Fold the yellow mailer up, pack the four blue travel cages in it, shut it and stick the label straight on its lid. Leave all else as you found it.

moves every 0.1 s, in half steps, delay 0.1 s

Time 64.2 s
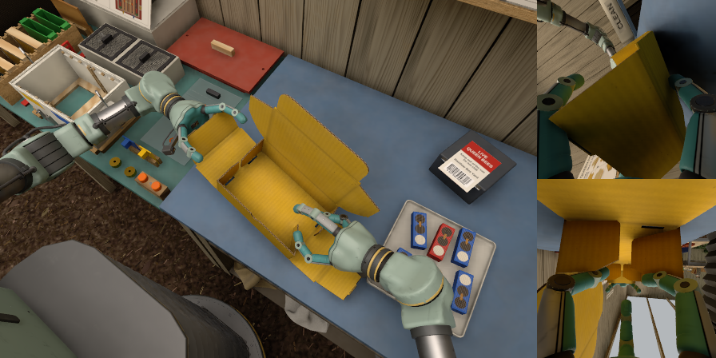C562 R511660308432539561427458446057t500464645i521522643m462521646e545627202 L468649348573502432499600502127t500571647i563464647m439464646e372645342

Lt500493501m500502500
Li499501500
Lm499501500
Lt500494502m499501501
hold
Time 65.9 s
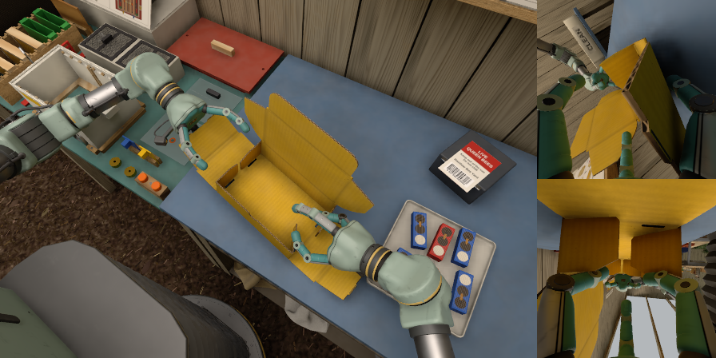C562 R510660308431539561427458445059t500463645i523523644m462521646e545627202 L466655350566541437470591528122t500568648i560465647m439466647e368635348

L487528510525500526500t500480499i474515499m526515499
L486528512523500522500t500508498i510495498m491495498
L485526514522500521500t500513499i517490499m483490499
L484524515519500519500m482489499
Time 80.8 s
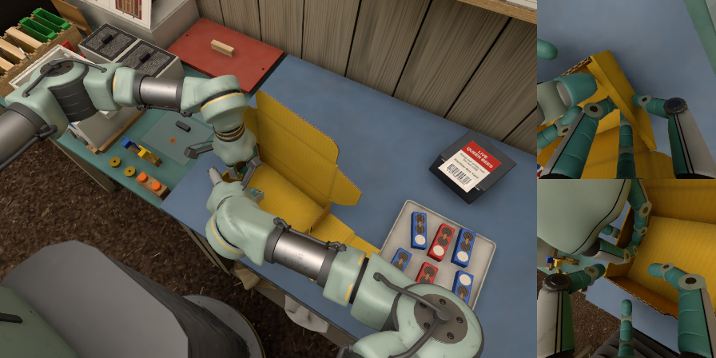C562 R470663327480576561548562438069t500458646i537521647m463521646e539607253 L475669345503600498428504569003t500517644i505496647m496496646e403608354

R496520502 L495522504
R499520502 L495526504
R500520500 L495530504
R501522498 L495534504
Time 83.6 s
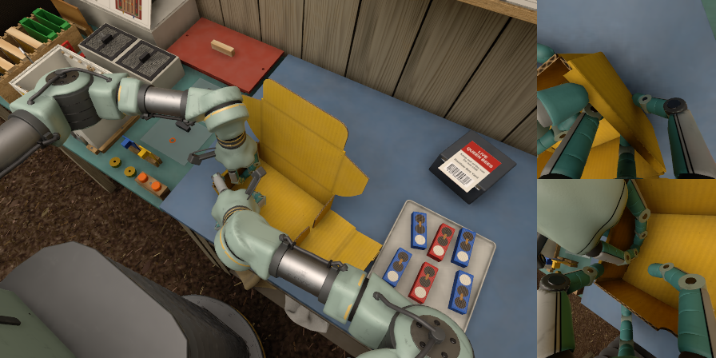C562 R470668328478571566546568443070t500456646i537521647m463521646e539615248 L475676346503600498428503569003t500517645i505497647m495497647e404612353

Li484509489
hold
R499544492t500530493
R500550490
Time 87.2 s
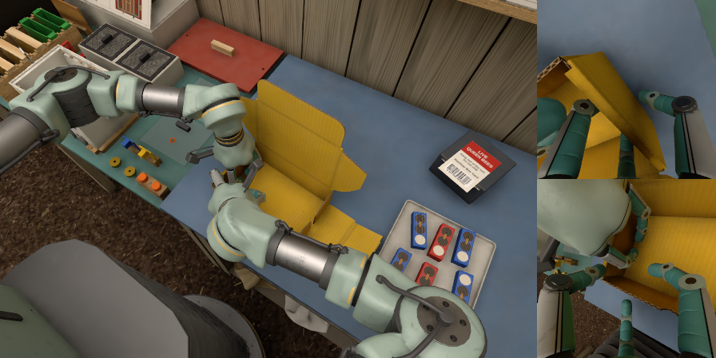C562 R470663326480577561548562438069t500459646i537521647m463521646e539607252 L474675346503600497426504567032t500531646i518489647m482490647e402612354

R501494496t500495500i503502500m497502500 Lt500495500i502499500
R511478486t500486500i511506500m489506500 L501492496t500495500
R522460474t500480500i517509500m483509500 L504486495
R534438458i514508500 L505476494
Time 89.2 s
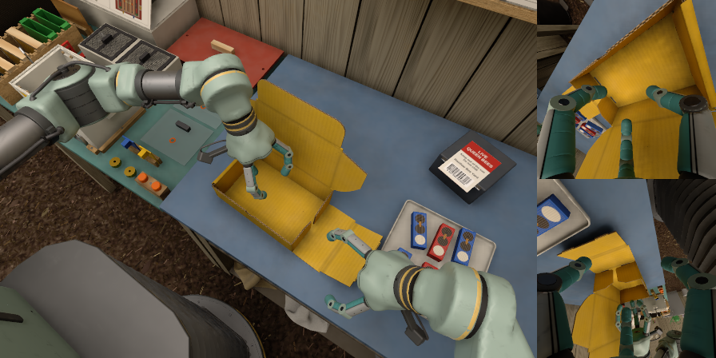C562 R529652281460584537410457500108t500438646i554531647m446531646e551600189 L492655330526594476430535563063t500540646i534480646m466480647e408612352

R504570505473576560500 L498572496
R495544506483550537500 L497554500
R496520502491524518500 L497542498
L498530499
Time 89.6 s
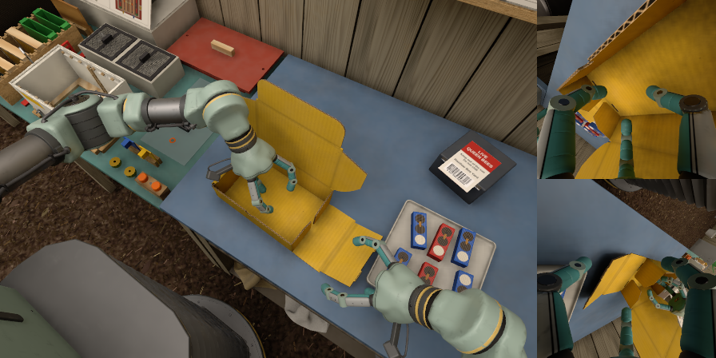C562 R531664282450574545443432546108t500438646i554531647m446531646e550607187 L494669328534588468434547559063t500540646i534480646m466480647e403625348

L497522498
L497512500
Lt500502501
R497498500
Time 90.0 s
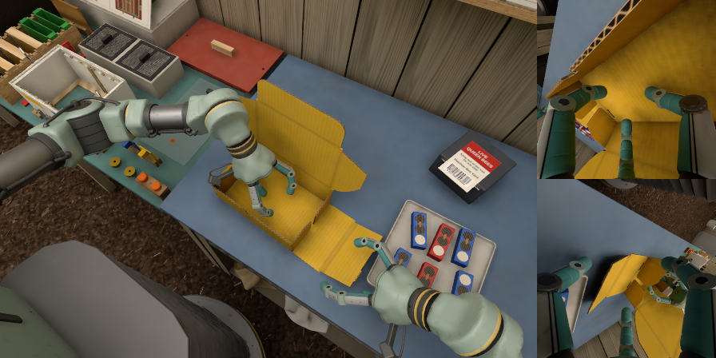C562 R531665282449573546446432549108t500438646i554531647m446531646e549607187 L494672328535588468434547559061t500537645i534480646m466480647e403627348

Lt500505502
Lt500506502
R495498504t500499500i501501500m499501500 Lt500507502
R481502519500494500500 Lt500508503
R468506536500488500500 Lt500508503
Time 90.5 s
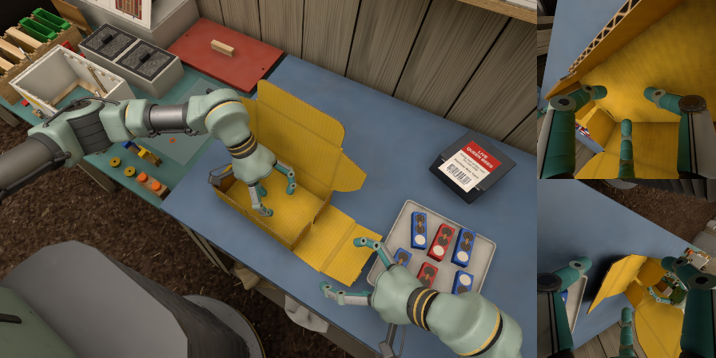C562 R531665282449573546446432549109t500438646i554531647m446531646e550607187 L494673328534589469434546559061t500536645i534480646m466480647e403627348

R463506557e509514566 Lt500509503
R467504568 Lt500509502
R473500577 Lt500510502
R477496575t500497500i503501500m498501500
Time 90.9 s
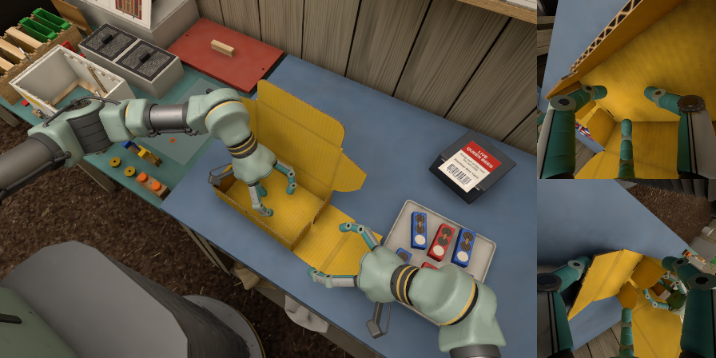C562 R525666291447573543443432546110t500437646i554532647m445532646e551609196 L494672328534589469434546559061t500537646i534480646m466480647e403627348

R482486564503500502500 Lt500511502
R492472548505500504500t500496500i503502500m497502500
R492460531505500504500t500496500i503502500m497502500 Lt500512502
R489454519503500502500t500496500m497502500
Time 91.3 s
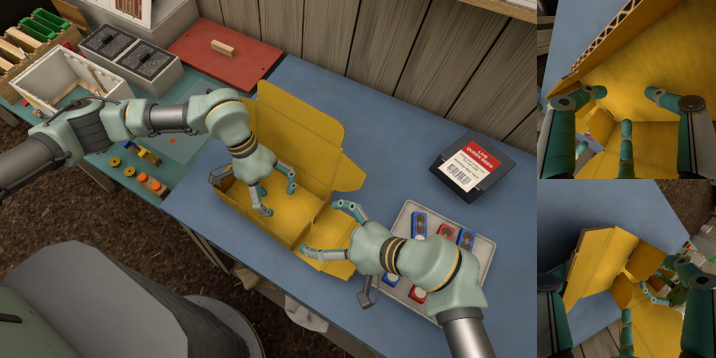C562 R523664302446571544444430545116t500433646i557533647m443533647e551611206 L494672328534589469434546559062t500538646i534480646m466480647e403627348

R481452516503500502500t500495500i504502500m496502500 Lt500512502
R477450518502500504500 Lt500512502
R476452519505500506500t500498500i503502499m497502500 Lt500513502
R476456519507500508500m498501500
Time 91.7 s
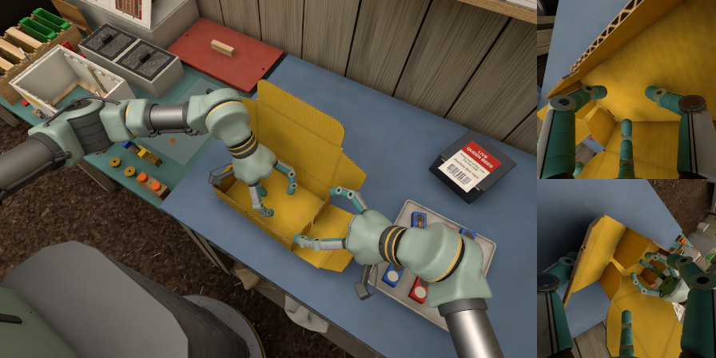C562 R520656305444570545446428544128t500425646i561535647m439535647e551609208 L494672328534589469434546559062t500538646i534480646m466480647e403627348

R478462516512500514500t500502501
R482466514519498521500t500504501 Lt500513501
R486472509525498531500t500505502
R491478506528500533500t500506502 Lt500513501
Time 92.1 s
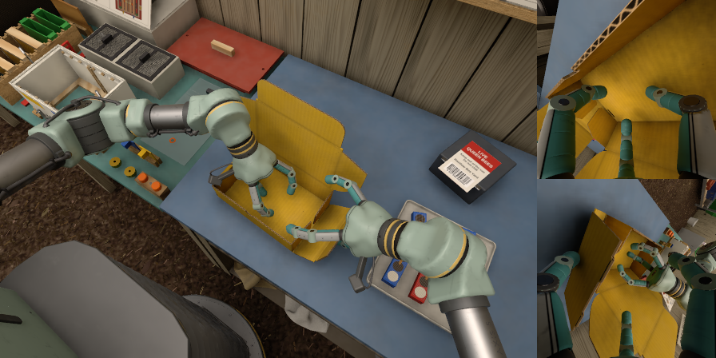C562 R517649307439562550452421538131t500423645i562536646m438536647e551609208 L494672328534589469434546559063t500539646i534480646m466480647e404627348

R493488502521500525500t500506502 Lt500513502
Rt500505501 Lt500513502
R496500502
hold
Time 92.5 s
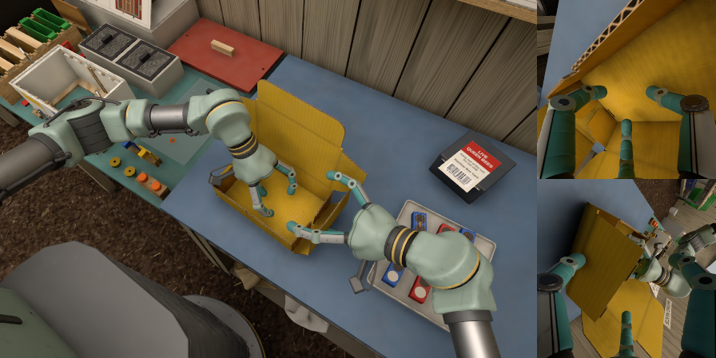C562 R517647308432548555462412529127t500429647i562536646m438536647e550614205 L494672328534589469434546559063t500540646i534480646m466480647e404627348

hold
R496500499509500514500 L494512501t500509502i499501500m501501500
R497500498521500525500t500499500 L493512502t500501501i496502500m505503499
R500504497528502536500 L492514504t500491499i486508497m515508496
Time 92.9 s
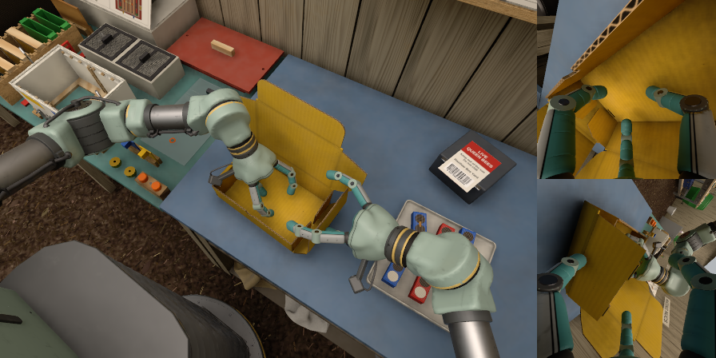C562 R516646308430544556465410527126t500430647i562536646m438536647e550615205 L494672328534589469434546559062t500539646i534480646m466481647e403627348

R500506497530502537500 L493512502t500487497i481511494m520511493
R502508497530500537500t500499500 L494510501t500480494i474515489m526515489
R502510494528500533500 L494504501i481511492m518511493
R502510494526500529500 Lt500510504i513493505m487492506
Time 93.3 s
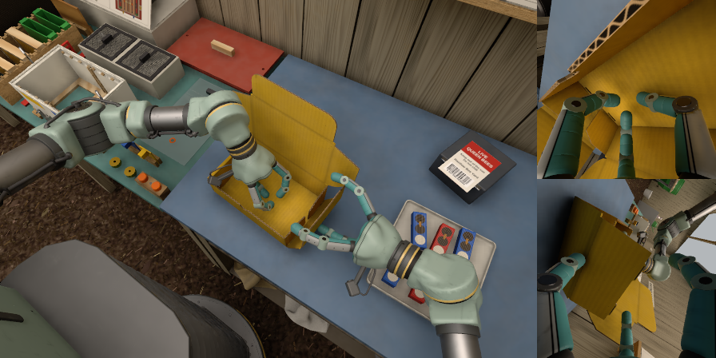C562 R517647308423518561486402512128t500428647i562536646m438536647e546625203 L493674329534588468434547559016t500521641i512493639m489493639e402628347

R501512496521502525500 L494498501t500517507
R498510499514500518500 Lt500519507i519489508
R496510502 Lt500513504m491495502
hold
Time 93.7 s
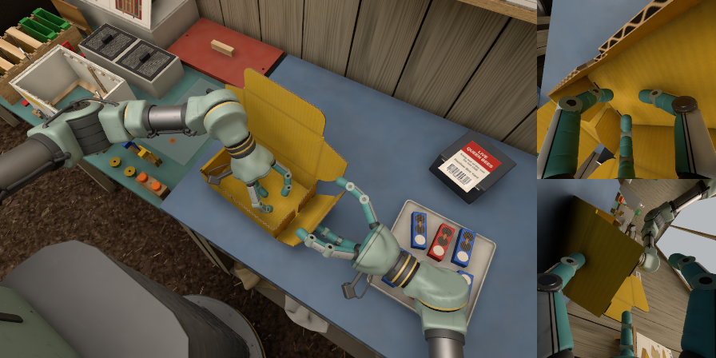C562 R517649307422500563500400500128t500428647i562536646m438536647e542633204 L493674329535588468435547559044t500529645i527485646m474484646e402628348

R495502504 Lt500510502
Rt500500499 Lt500511502
L494506501500498500500t500513502
Lt500514503
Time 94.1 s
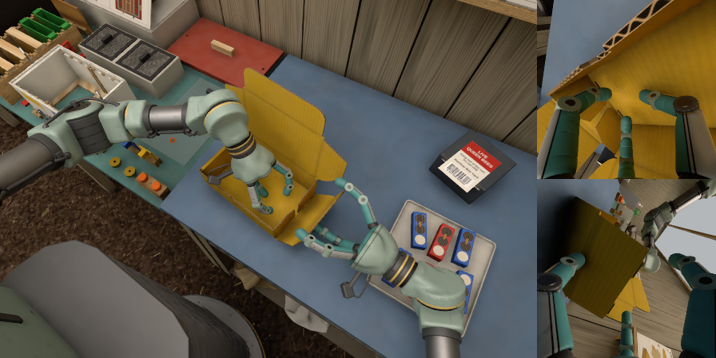C562 R517650307422500563500400500128t500428647i562536646m438536647e541634205 L493674329535588468435547559047t500529645i528484647m472483646e402628348

R496496499 Lt500515503
hold
Lt500515503
Rt500500501
hold
R497496500 Lt500515504
R496496502
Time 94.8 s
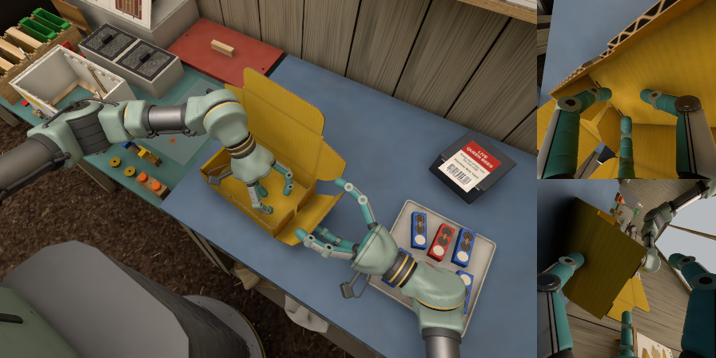C562 R517649307422500563500400500128t500427647i562536646m438536647e541634205 L493673329535588469435547559048t500531645i528484647m471483646e402628348

Rt500501500 Lt500516504
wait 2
Rt500501500 L494498501
L493490502
L488484513
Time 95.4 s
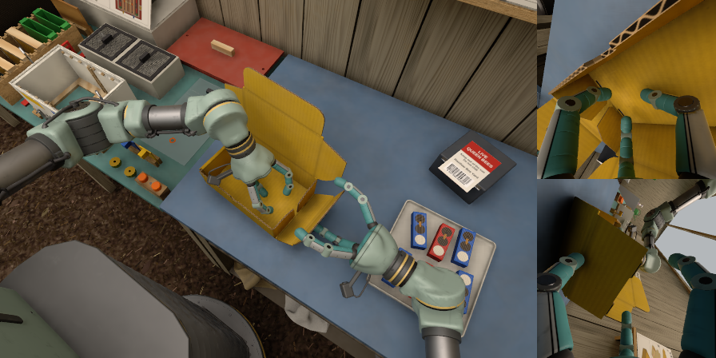C562 R517649307422500563500400500128t500428647i562536646m438536647e541634205 L493673329535588469434547559049t500531646i528484647m471483646e402628348

L481484526
L472486539t500507501
L465488544t500502500
L462492541t500496499
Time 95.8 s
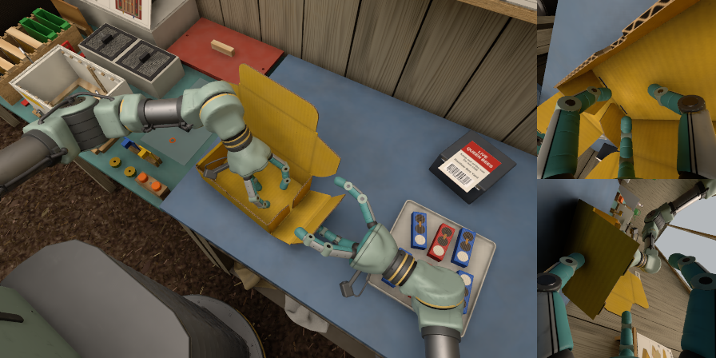C562 R517649308422500563500400500128t500428647i562536646m438536647e541634205 L491671332535588469434547559057t500544649i528484647m471483646e400626349

L465496534t500490498
L473508523t500490498
L484518511
L492526504500498500500
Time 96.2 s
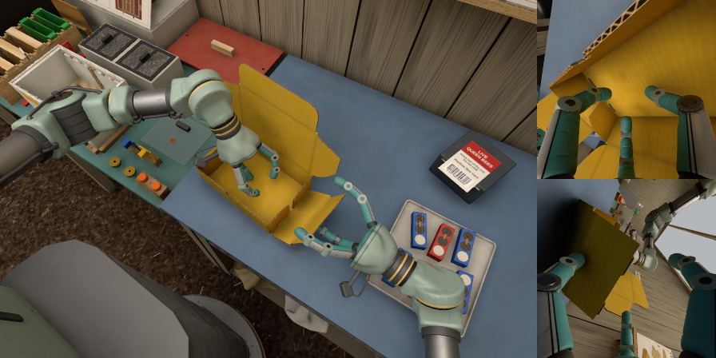C562 R517649308422500563500400500128t500428647i562536646m438536647e541634205 L485670338535588468434547559052t500536647i528484647m471483646e394625351

R496496499500502500500 L497524500
R492488501501506498500 L497516500
R488480503500510500500
R483478510 Lt500504502
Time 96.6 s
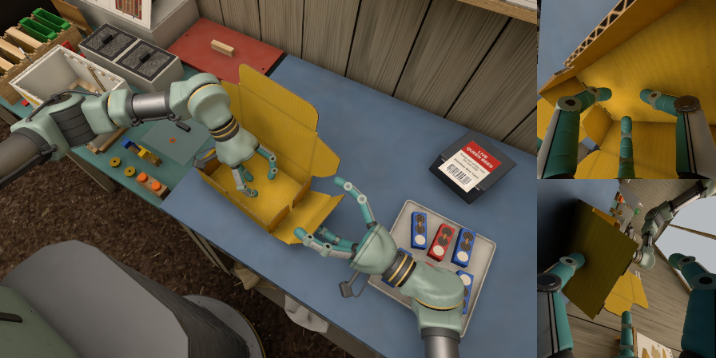C562 R516649308423500563500400500128t500428647i562536646m438536647e541634204 L484673339535588469433547558047t500530645i528484647m471483646e393626351

R481480513 L501508496t500506503
R477488518 Lt500507503
R476492519 Lt500508503
R476500519 Lt500509503
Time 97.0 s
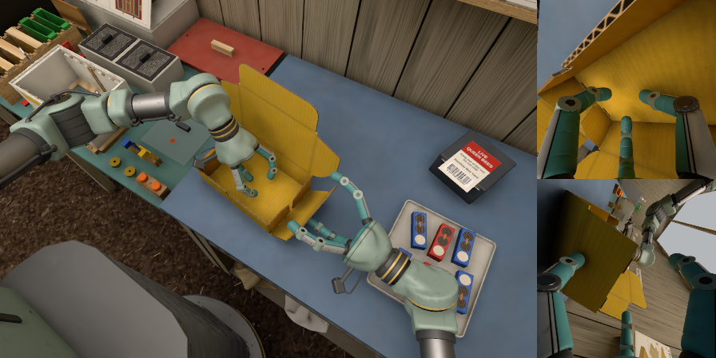C562 R514646310425500566500400500128t500428646i562536646m438536647e541634203 L484674340535589469433546558047t500529645i528484647m471483646e393626351

R479502519t500499500 Lt500510503
R481506516 Lt500510504
R482508514 Lt500511504
R486510512t500498500
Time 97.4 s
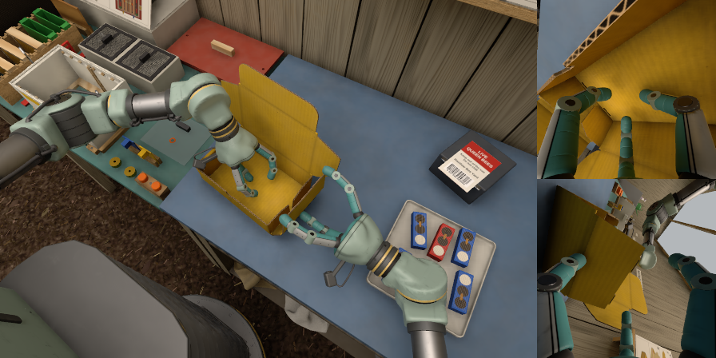C562 R510646312425500566500400500127t500429647i562536646m438536647e541635205 L484673339535589469433546558047t500530645i528484647m471483646e394626351

R487510510 Lt500512503
R490510507
R490508507 Lt500513503
hold
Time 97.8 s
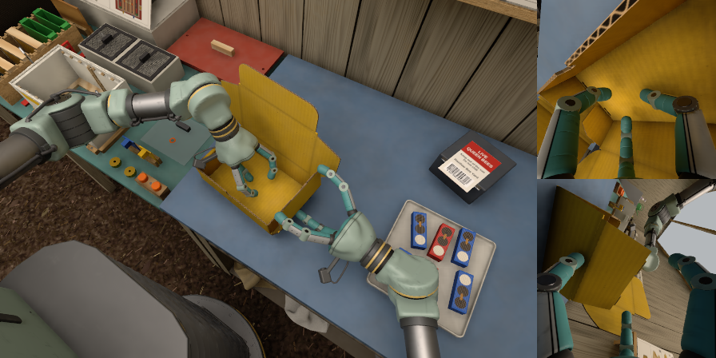C562 R508648314425500566500400500128t500427647i562536646m438536647e540637207 L484673339535589469433546558048t500530646i528484647m471483646e394626351

R495502504 Lt500513503
Lt500514503
hold
Lt500514503
R496498502 Lt500514503
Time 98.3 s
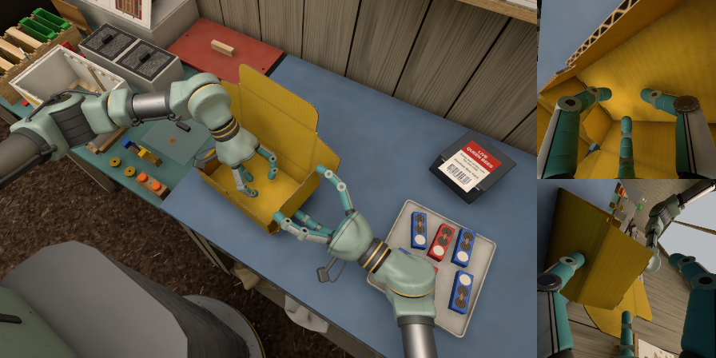C562 R508649315425500566500400500128t500427647i562536646m438536647e540637207 L484673339535589469433546558049t500531646i528484647m471483646e394626351

R491498506t500501500 Lt500515503
R487496510500502500500
R483496513 Lt500515503
R486496512 Lt500515503
R488498509
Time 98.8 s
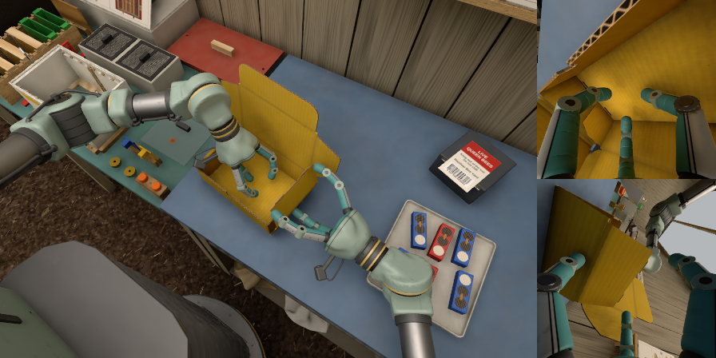C562 R507649316425500567500400500127t500428647i562536646m438536647e539638208 L485673339535589469433546558049t500532646i528484647m471483646e394626351

R490500507t500499500 Lt500515503
hold
hold
hold
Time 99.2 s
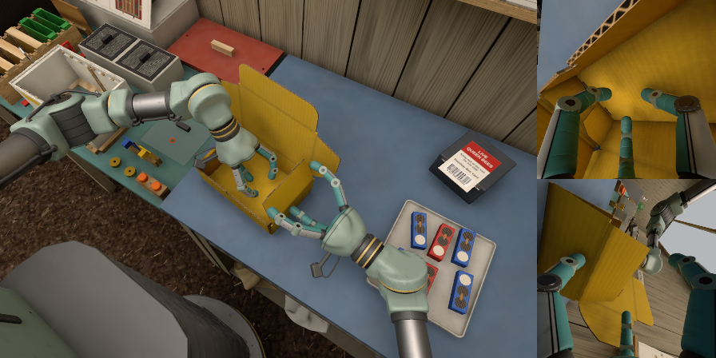C562 R505649317426500567500400500127t500429647i562536646m438536647e539638209 L485673339535589469433546558049t500532646i528484647m471483646e394626351

R496506502t500502500i498498501m502499500
R496512502t500505501i492495502m507496502
R496518502t500514501i481489502m518490502
R498516503t500516501i478487501m521488501
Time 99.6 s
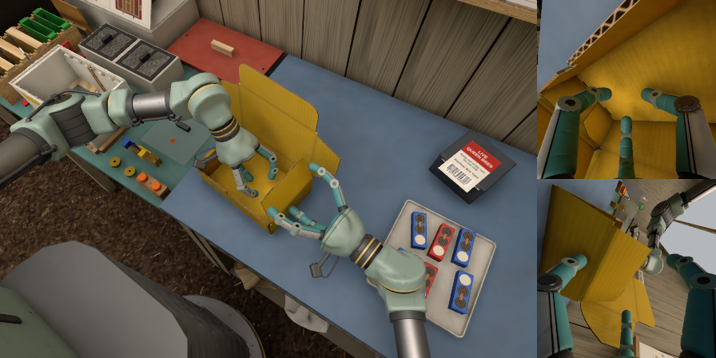C562 R505651317426501567500400500119t500432647i558533647m441534648e539639209 L485673339535589469433546558049t500532646i528484647m471483646e394626351

R498512503501500498500t500523500i472484498m528484498
R495508504500500497500t500522498i476486495m524486495
R492506504495500494500t500495499i512507499m488507499
R491506506490500490500t500490499i517510500m484509500
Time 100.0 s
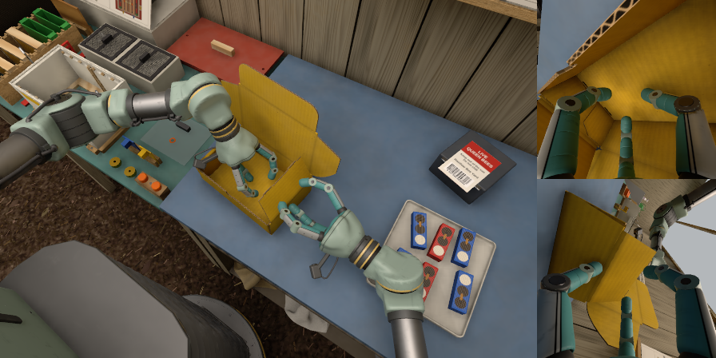C562 R505653317426502567498400501058t500456647i528516645m471517646e538640210 L485673339535589469433546558049t500532646i528484647m471483646e394626351

R488506509485500484500t500483499i519511501m481511501 Lt500514503
R486506512479500477500t500494499i505503499m495502499
R485504514476500472500
R484502515471500469500t500504501i497498500m503498500
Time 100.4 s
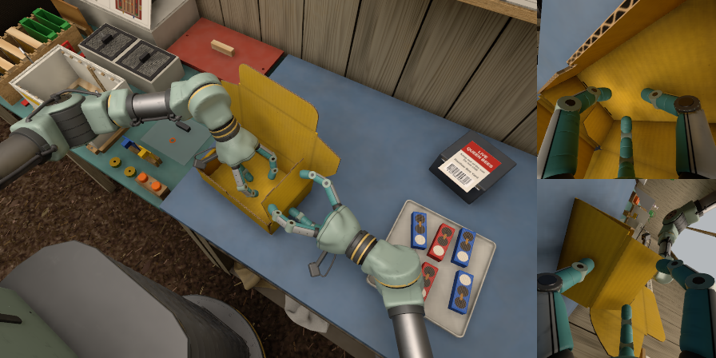C562 R503655319426515566489401510096t500441646i547527647m452527647e540636211 L485673339535589469433546558049t500532646i528484647m471483646e394626351

R482504514469500467500t500505501i496498500m504498500
R482504514469500465500t500516499i483490498m516491498
R483506513467500463500t500525497i472484494m528484494
R485506514466500462500t500530494i466480489m534481489
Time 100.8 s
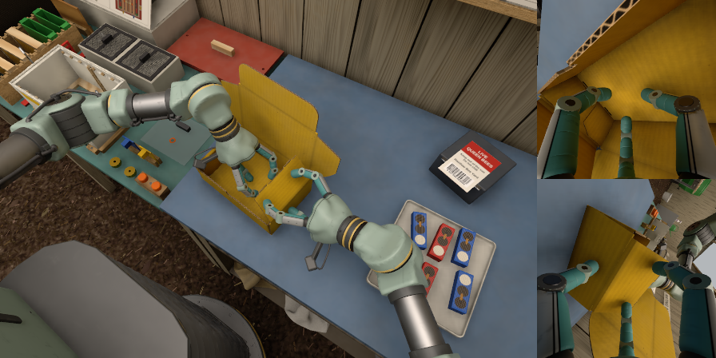C562 R501657321432540561470408527076t500451646i538522646m461522646e546624215 L485673339535589469433546558049t500532646i528484647m471483646e394626351

R485508514466500462500t500525494i476485491
R484510515467500463500t500515497i491494497m510494497
R484512515467500463500t500505499i505502503m496502503 Lt500513503
R485514517466500465500t500497502i514507508m486508508
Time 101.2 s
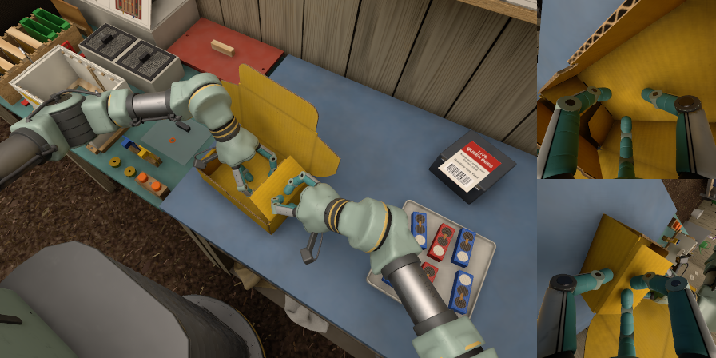C562 R500659322444565551451424543022t500471643i512508637m489508637e549610224 L485673339535589470433546559049t500533646i528484647m471483646e394626351

R485516517466500465500t500490503i521511509m478511509
R488520516468500466500t500493504i518509508m482509508
R492522511469500467500i515507505m486506504
R494522508471500469500t500499501i504500502m497500501 Lt500513503
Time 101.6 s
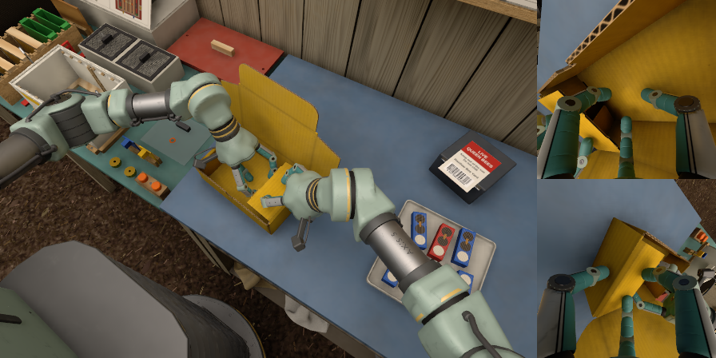C562 R499662324459583537438445556055t500463646i529518646m471518647e548599237 L485673339535589469433546558049t500532646i528484647m471483646e394626351

R496520505473500470500t500506499i492494498m508494498
R499518504474500471500t500506498i489492497m511493497
R502516504476500472500t500506498i489493497m511493497
R503514502478500476500t500506499i492494498m508494498
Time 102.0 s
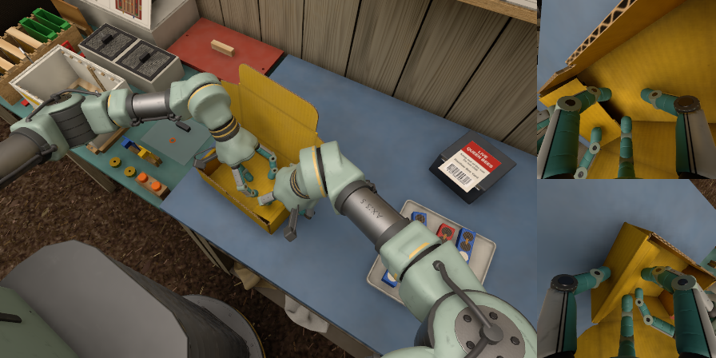C562 R499666325475594523430466563046t500467646i525516646m475516645e543592248 L484673339535589469434547558049t500532646i528484647m471483646e394626351

R503514502480500480500t500506499i493495498m507495498
R504512501481500481500t500507499i493495498m507495498
R504510501485500484500t500508498i492495497m507495497
R506508499486500485500t500508498i492495497m507495497
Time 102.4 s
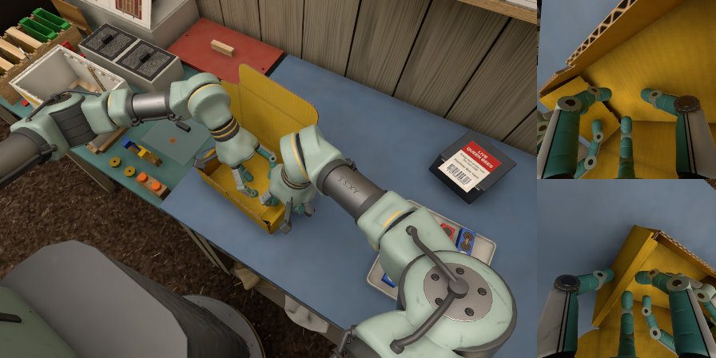C562 R501668325487598512427483566031t500472645i518511644m482511644e538588257 L484673339535588469434547558049t500532646i528484647m471483646e394626351

R506506499490500487500t500508498i492494497m508494497
R504504498491500488500t500508498i493494497m508494497
R504502495493500492500t500508498i493494497m508494497
R504502495495500494500t500509497i493495497m507495497
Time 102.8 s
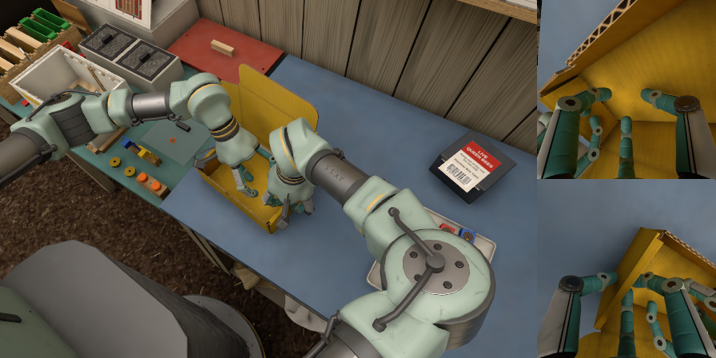C562 R502669324495600505426492567016t500478644i511507642m489507641e535586262 L484673339535588469434547558049t500532646i528484647m471483646e394626351

R504500495t500509497i492495497m507495497
R504498495498500496500t500509497i492494496m508494496
Rt500509497i492494496m508494496
Rt500510497i491493495m510493495
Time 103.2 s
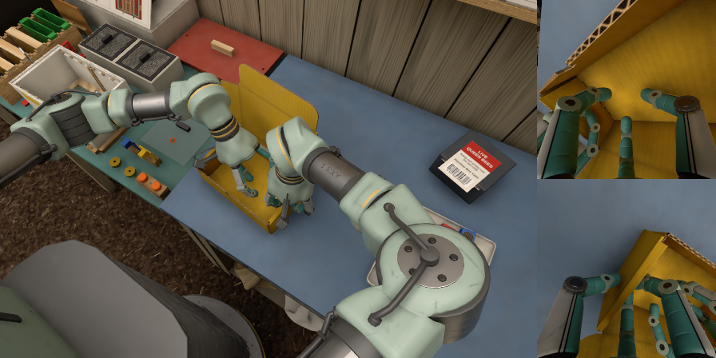C562 R502670324497600503426496567007t500483643i507506641m493506641e534585263 L484673339535588469434547558049t500531646i528484647m471483646e394626351

R501498498498500499500t500511496i489492493m511492493 Lt500514502
Rt500512495i488491492m513491492
Rt500513494i486490491m514490491
Rt500514494i485490490m515490490 Lt500514503
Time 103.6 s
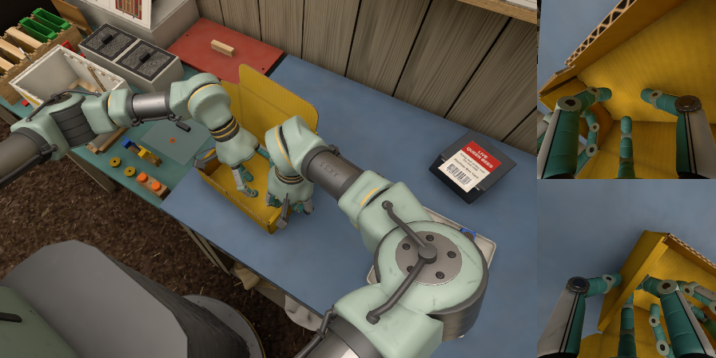C562 R502670324498600502426497567005t500485644i506505642m494505642e533585264 L484673339535588469434547558049t500531645i528484647m471483646e394626351

Rt500515493i484489488m516489488
Rt500516492i482488487m517488487
Rt500517491i481488486m518488486
Rt500518491i480487485m519487485 Lt500514504
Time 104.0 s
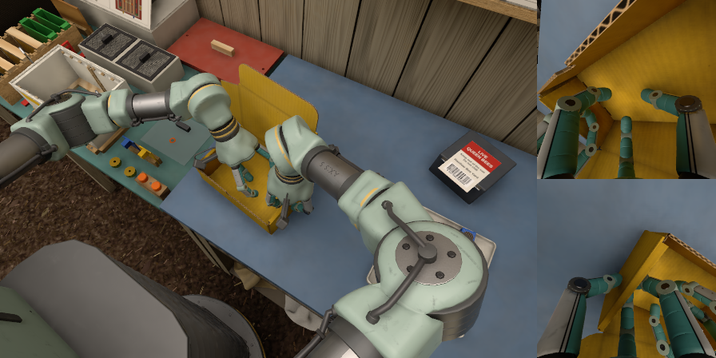C562 R503669324498600502426497567004t500485644i506505642m494505642e533584264 L485673339535588469434547558049t500532645i528484647m471483646e394626351

Rt500519490i480487484m520487484
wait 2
R500504500i479487483m521487483 L498494499
R500510500 L498474499e504496501
L498456499
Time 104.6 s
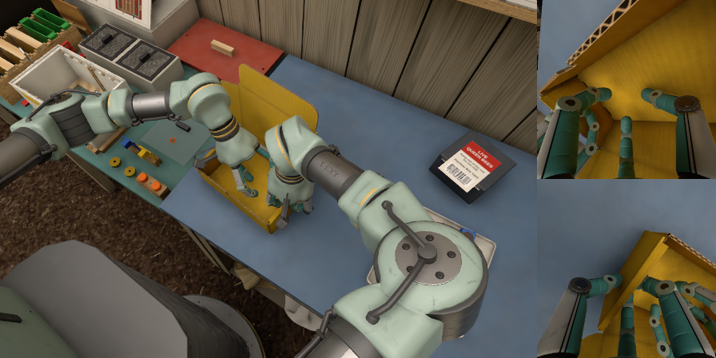C562 R503670324498600502426497567003t500486644i506505642m495505642e533584264 L485672339535588469434547558050t500534647i528484647m471483646e394626351

Rm519487485 L498444499t500512501i504498500m496498500
Ri480487484 L497442500t500503498i508495500m492496500
L494446501502506497500t500498498
L492446501518536486500t500495498m495497500
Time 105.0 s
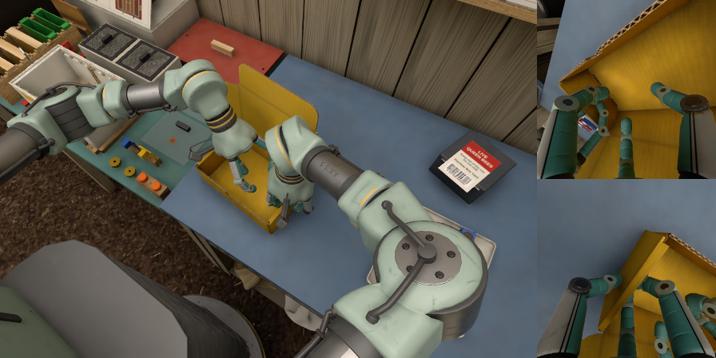C562 R503670324498600502426497567003t500486644i506505642m495505642e533585264 L484664339535588469434547558066t500547648i533481647m467481647e394623352

L486442499535572473500
L480436497548604461500
L469436495555616456500
L461438489559620454500
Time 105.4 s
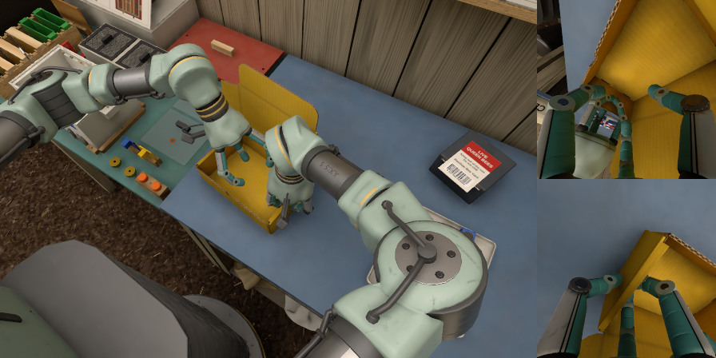C562 R503670324498600502426497567003t500486644i506505642m495505642e533584264 L482654339537589472471540587068t500543647i536479647m464479646e391616355

L452446484563618452500
L446460472566616451500
L443482463568614448500
L458508452568614448500
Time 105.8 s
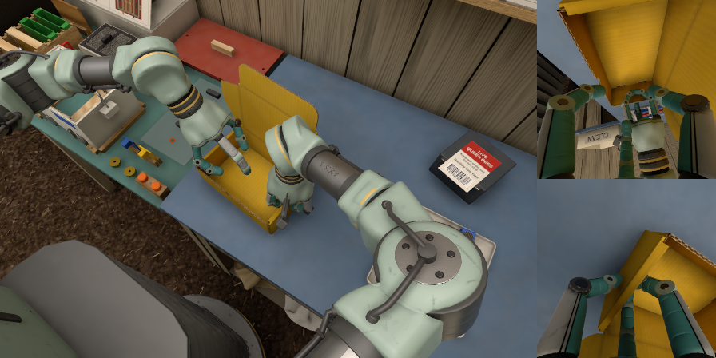C562 R503670324498600502426497567003t500486644i506505642m495505642e533584264 L474646336544587477543502590068t500542647i536479647m464479646e381608359

L476530448570614449500
Rt500519489m519487484 L500542446574612453500
L518548446579608457500
L530548450584606460500
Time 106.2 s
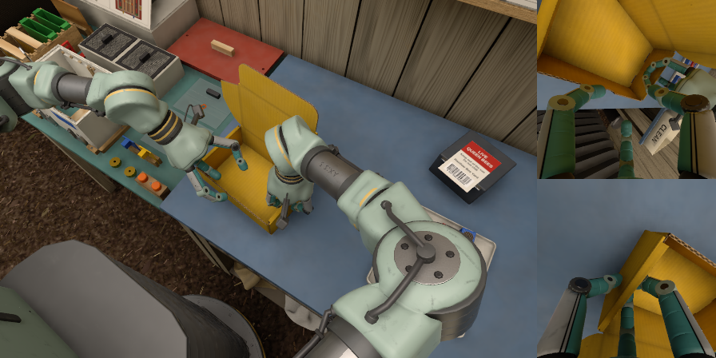C562 R503670324498600502426497567003t500486644i505505642m495505642e533585264 L471650328555582481581454536068t500542647i536479647m464479646e372610359

L537544453583602462500
L540538460565580469500
L540532462543554479500
L540528470522526491500
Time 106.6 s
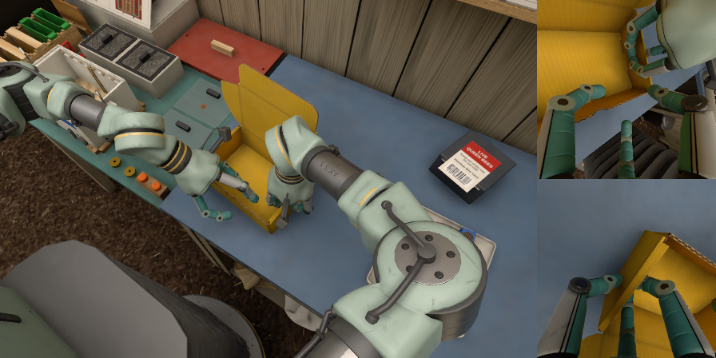C562 R503670324498600502426497567003t500486644i505505642m495505642e533585264 L477658321562577484570437466068t500542647i536479647m464479646e376612358

L538520476
L533516485
L528510493
L517506497
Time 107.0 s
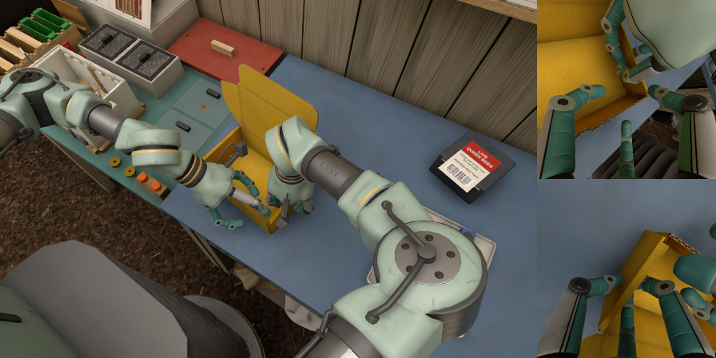C562 R503670324498600502426497567003t500486644i505505642m495505642e533585264 L483662317562577485566438457068t500542647i536479647m464479646e383615357

hold
L503498500
hold
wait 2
L498498499
